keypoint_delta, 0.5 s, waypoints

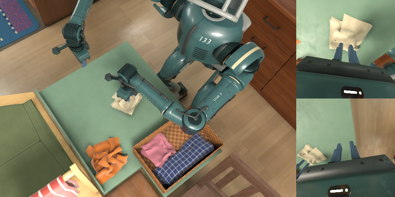R -248 1101 683, 0 100 0, -60 0 80, 25. L -35 1152 541, 1 100 1, 49 -2 87, 18. Base. Camera 1212, 4 91 42, 100 -4 0

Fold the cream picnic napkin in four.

R500500500 L470520466494500491506499509
